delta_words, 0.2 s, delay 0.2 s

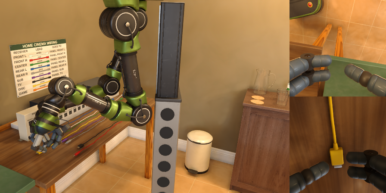R -535 700 1126, 1 99 -10, 90 -5 -43, 23, tips 0 -20 127, 12 19 129, -12 20 129. L -336 483 766, -11 99 7, -36 2 -93, 18, tips 0 18 129, 12 -17 131, -12 -17 131. Base. Camera 726, 1 33 94, 100 -3 0

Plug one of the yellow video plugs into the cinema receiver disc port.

R down 26 tipaway 0 open 3t500498502i500502501m500501501 L right 0 tipaway 0 open 1t500500500i500500500m500500500 B500500500
